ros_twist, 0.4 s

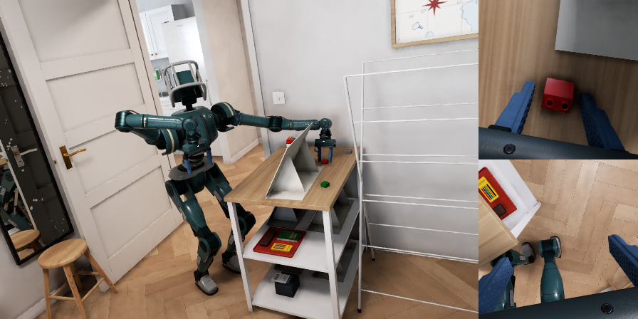R 409 -255 997, 0 0 -100, 0 -100 0, 110. L 557 493 782, 8 -29 -95, -97 -26 0, 52. Base. Camera 1716 -1081 1531, -73 60 -33, 67 73 -17

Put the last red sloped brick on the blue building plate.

right_twist: {linear: {x: 0.000, y: 0.000, z: 0.000}, angular: {x: 0.00, y: 0.00, z: 0.00}}
right_gripper: {position: 0.110}
left_twist: {linear: {x: 0.002, y: -0.001, z: -0.006}, angular: {x: 0.00, y: -0.02, z: 0.01}}
left_gripper: {position: 0.002}
cmd_vel: {linear: {x: 0.000, y: 0.000}, angular: {z: 0.000}}
